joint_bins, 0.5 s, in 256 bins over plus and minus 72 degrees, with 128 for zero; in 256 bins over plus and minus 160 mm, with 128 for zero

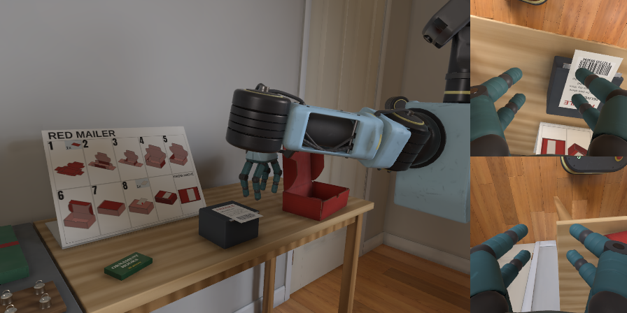R joints 99 87 -85 133 100 -99 -44, 340 -311 141, 0 1 -100, 0 100 1, 48, tips 19 -32 131, 19 32 131, -19 31 131, -19 -32 131. L joints 113 75 -105 125 99 -92 -26, 384 277 127, 0 -1 -100, -25 97 -1, 61, tips 19 39 131, 19 -39 131, -19 -38 131, -19 39 131. Torso joints 569. Base. Camera -216 830 361, 78 -60 -18, -60 -80 4

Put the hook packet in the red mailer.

128 128 128 128 128 128 128 109 128 128 128 128 128 128 128 128 128 128 128 128 124 148 133 106 120 121 93 196 128 136 128 128 120 128 128 120 128 128 136 128 128 128 128 128
